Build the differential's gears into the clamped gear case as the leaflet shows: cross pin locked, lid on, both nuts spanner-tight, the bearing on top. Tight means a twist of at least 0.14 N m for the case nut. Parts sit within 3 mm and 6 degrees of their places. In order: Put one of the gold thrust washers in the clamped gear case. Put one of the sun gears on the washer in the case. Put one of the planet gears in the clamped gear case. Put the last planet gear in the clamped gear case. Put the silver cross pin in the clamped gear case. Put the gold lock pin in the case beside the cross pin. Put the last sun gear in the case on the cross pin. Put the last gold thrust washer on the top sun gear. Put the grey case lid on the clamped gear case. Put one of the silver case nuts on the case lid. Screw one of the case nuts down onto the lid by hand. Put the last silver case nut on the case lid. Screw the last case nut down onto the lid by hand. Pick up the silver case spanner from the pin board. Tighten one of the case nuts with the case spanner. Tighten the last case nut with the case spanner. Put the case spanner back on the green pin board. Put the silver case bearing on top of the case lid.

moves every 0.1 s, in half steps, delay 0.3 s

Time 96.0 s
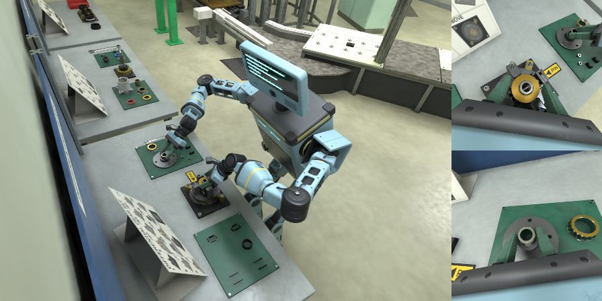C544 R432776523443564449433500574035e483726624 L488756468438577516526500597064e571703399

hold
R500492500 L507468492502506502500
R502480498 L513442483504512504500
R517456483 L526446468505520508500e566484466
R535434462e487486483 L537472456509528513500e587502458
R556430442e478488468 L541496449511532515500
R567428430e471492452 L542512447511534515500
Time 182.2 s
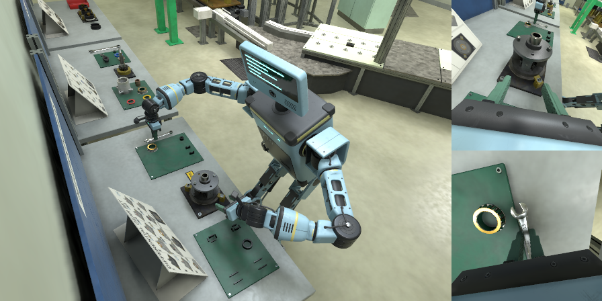C544 R414779563500600500443500582014e474714610 L511754439447551568578499562064e617723386

R567476432498464500500
R566478434500464498500
R566474434500462498500
R564476436500462498500
R564476434498464500500
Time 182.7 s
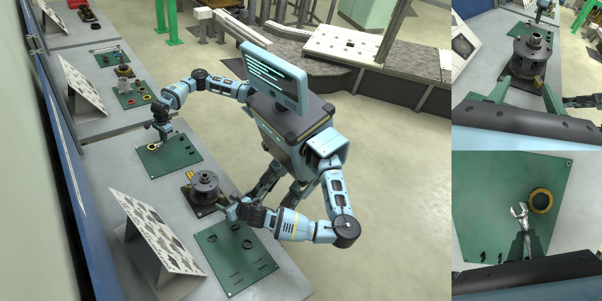C544 R431771546500600500420500560014e474710611 L511754439447551568578499562064e617723386

R566476434500464500500
R564476436500464498500e489484461
R564476434500464498500e489482457
R566476434500464500500e489486453
R566476434500464500500e489488447
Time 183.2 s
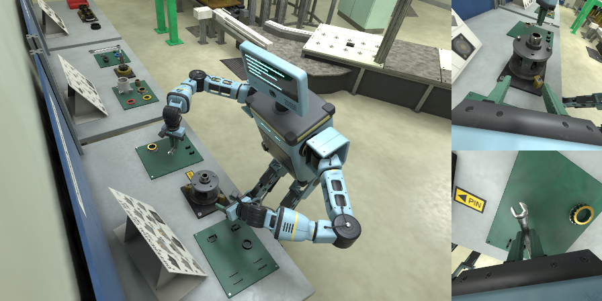C544 R448764529500600500404500529014e472708604 L511754439447551568578499562064e617723386

R566476434498464498500e492484445
R564476436498462498500
R564476436500464500500
R566476434500464500500
R566476434500464500500
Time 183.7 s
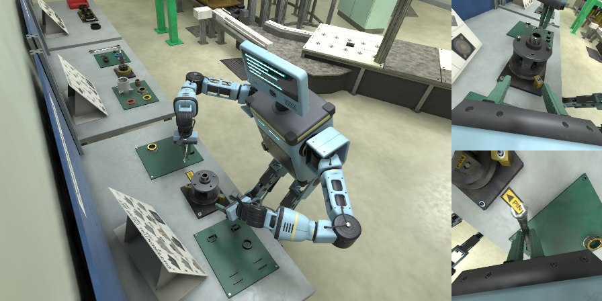C544 R466758511501600500400501495014e469703590 L511754439447551568578499562064e617723387

R566476434500464500500
R562480438498464500500e509484426
R551498449498470498500e508492444
R534518466500480498500
R517518483
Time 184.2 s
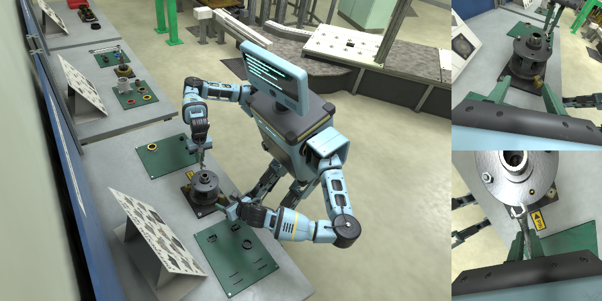C544 R484752493501600500408501461014e469700571 L511754439447551568578499562064e617723387

hold
hold
hold
hold
R502500498
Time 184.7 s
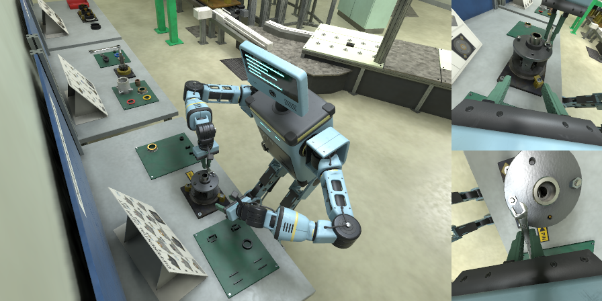C544 R490754487502600500413502450014e470699562 L511754439447551568578499562064e617723386

R504498498498502500500
R506498496
R504500496500502500500
R504500494
R502500494
R502500496
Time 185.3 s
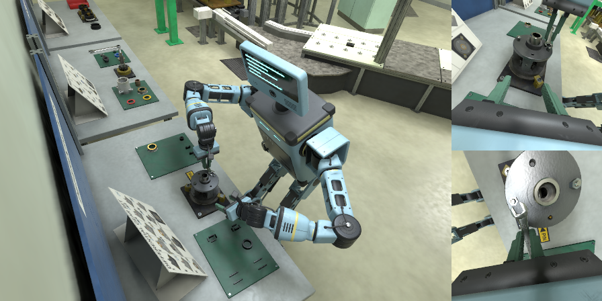C544 R491754486502600499413501451014e470700562 L511754439447551568578499562064e617723387

R504500496
R506500494
R507500492
R507500492
R507498492
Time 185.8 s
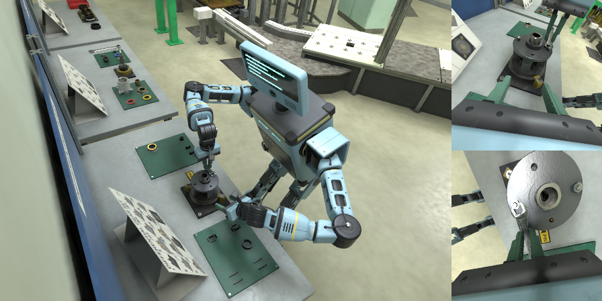C544 R492754485502600500413501451014e470699560 L511754439447551568578499562064e617723387

R504498496
hold
hold
hold
hold
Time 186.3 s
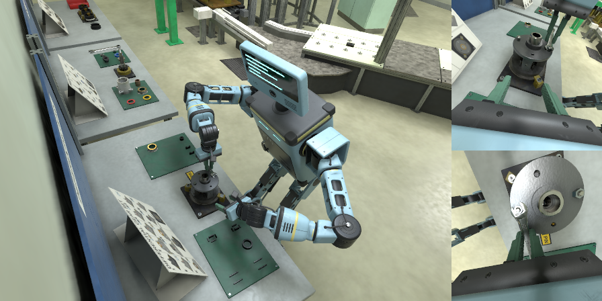C544 R494754484502600500413501451014e471699558 L511754439447551568578499562064e617723386

R504500500500508500500
R508500503500516500500
R510500503500524500500
R514500505500530498500
R516498505500534498500
R516498503500534498500
R516498503500534498500
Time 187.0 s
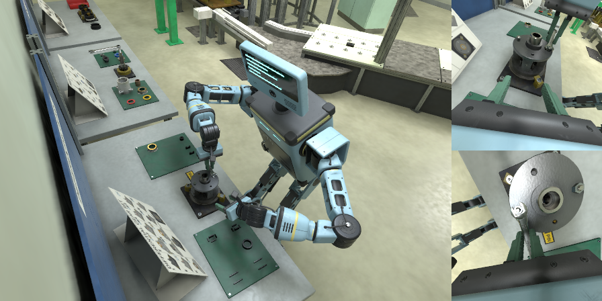C544 R495754484501600500408501460014e471699558 L511754439447551568578499562064e617723387

R518498501500534498500
R518498501500534498500
R516498499498530498500
R514498499498524500500
R512498499500518500500
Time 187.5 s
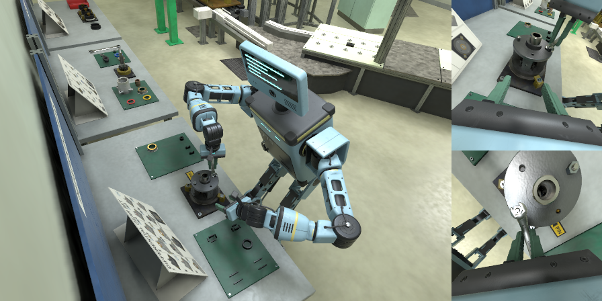C544 R498754486501600499401501489014e471698559 L511754439447551568578499562064e617723386

R508498499500512498500
hold
hold
hold
hold
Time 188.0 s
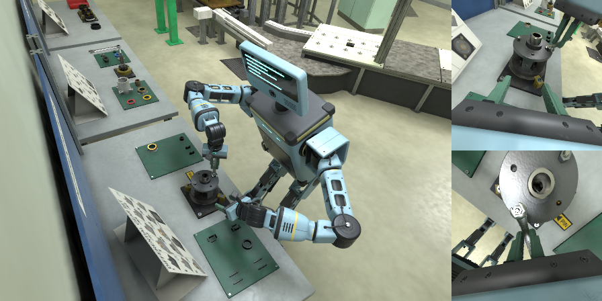C544 R500754486500600499400500507014e471697558 L511754439447551568578499562064e617723386

R500498498500494498500
R496498502500484500500e500496504
R491498511500486500500
R489500521
R480500525500490500500
R469500520500482500500
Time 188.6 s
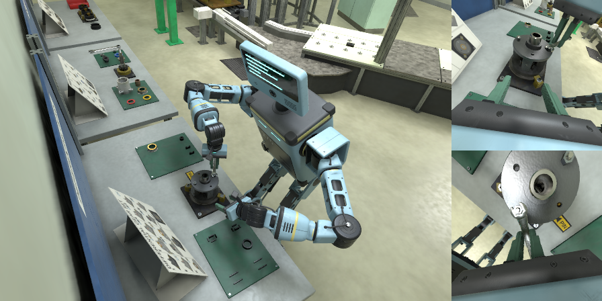C544 R500753486501600499400501500014e471697558 L511754439447551568578499562064e617723387

R457500509500474500500
R452500501500468502500
R450498499500466502500
R450498499500466500500
R452500497500464500500
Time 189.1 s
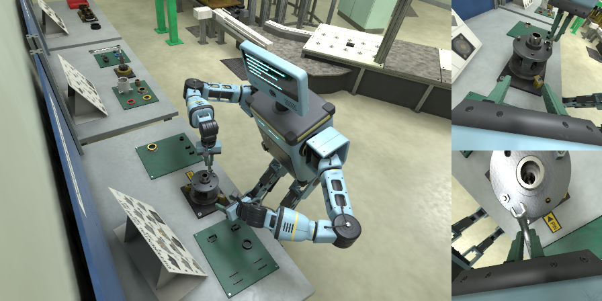C544 R492754490502600499401501483014e470699565 L511754439447551568578499562064e617723387

R452500495500464502500
R455500489500464502500
R457498481500464500500
R464498472500466500500
R468500464500466502500
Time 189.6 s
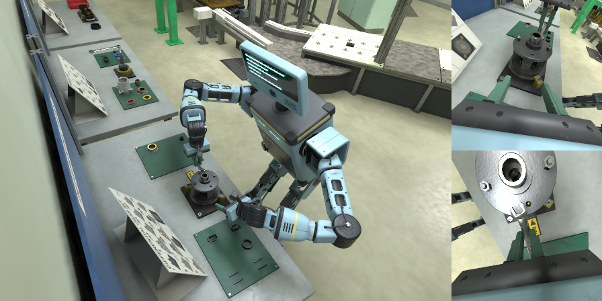C544 R478753490501600500412501452014e469701567 L511754439447551568578499562064e617723387

R473500460500466502500
R475500456500468502500
R477500454500470500500
R479500455500470500500
R477500454500470502500
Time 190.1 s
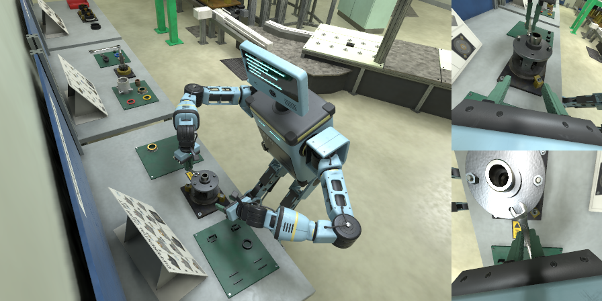C544 R469753481502600501433502426014e470702559 L511754439447551568578499562064e617723387

R477500456500470502500
R479500459500470502500
R480500463500474502500
R489500477500486500500
R496500494500496500500
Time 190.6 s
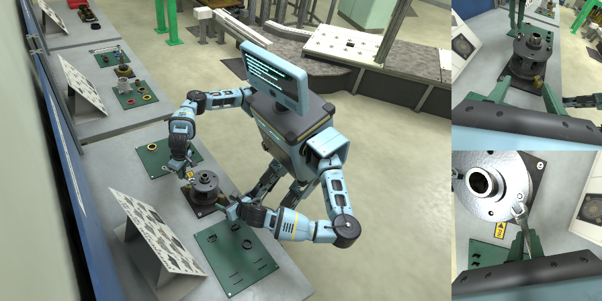C544 R463753468502600501456502410014e474703545 L511754439447551568578499562064e617723387

hold
hold
hold
hold
R506498498500498500500
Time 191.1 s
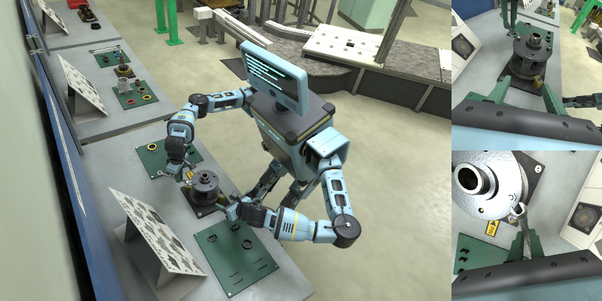C544 R461754465501600502465502406014e477703539 L511754439447551568578499562064e617723387

R510498497500496500500
R510500497
R510500499
R508500499
R506500498
R506500500
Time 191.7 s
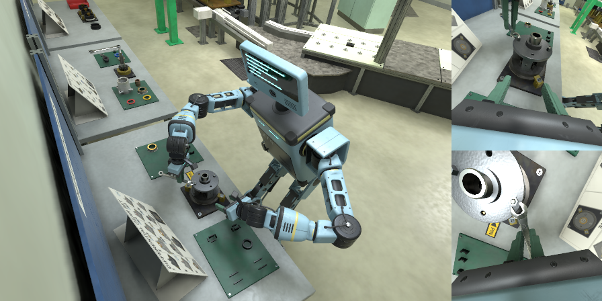C544 R463753464501600502466502406014e477703539 L511754439447551568578499562064e617723387

R506500500
R506498500
R510498501
R510498501
R510500501
